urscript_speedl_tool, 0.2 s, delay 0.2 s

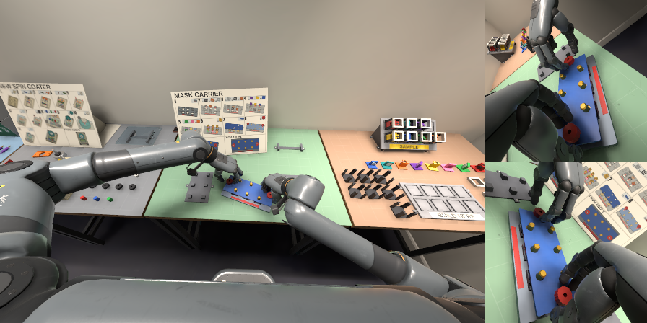R 108 569 289, 1 100 0, -43 0 90, 34, tips 16 21 123, 26 72 124, 6 72 124, -13 40 67. L -59 568 357, -1 100 -1, -100 -1 0, 34, tips 17 -21 124, 26 -72 125, 6 -72 124, -13 -40 66. Base. Camera 619, 0 78 62, 100 0 0

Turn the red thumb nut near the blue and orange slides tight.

speedl(in_tool([-0.003, -0.001, -0.001, -0.02, -0.02, -1.67]), a=5) # right
rq_move(165) # right
set_thumb([0.000, 0.000, 0.000]) # right
set_index([0.000, 0.000, 0.000]) # right
set_middle([0.000, 0.000, 0.000]) # right
set_ring([0.000, 0.000, 0.000]) # right
speedl(in_tool([0.004, 0.000, -0.003, -0.03, 0.00, -1.68]), a=5) # left
rq_move(166) # left
set_thumb([0.000, 0.000, 0.000]) # left
set_index([0.000, 0.000, 0.000]) # left
set_middle([0.000, 0.000, 0.000]) # left
set_ring([0.000, 0.000, 0.000]) # left
set_base([0.000, 0.000, 0.00])
